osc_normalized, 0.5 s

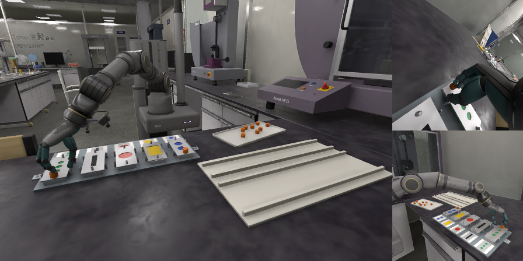R 590 -375 849, 3 -7 -100, 35 -94 8, 24, tips 13 21 105, 17 57 105, 4 57 104. Base. Camera 1146 -219 1112, -87 34 -35, 37 93 -1

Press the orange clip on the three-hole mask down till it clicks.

[0.020, -0.059, 0.085, 0.000, 0.000, 0.000, 0.38, 0.000, 0.000, 0.000, 0.006, -0.003, -0.001, -0.006, 0.003, 0.004, 0.000, 0.000, 0.000]
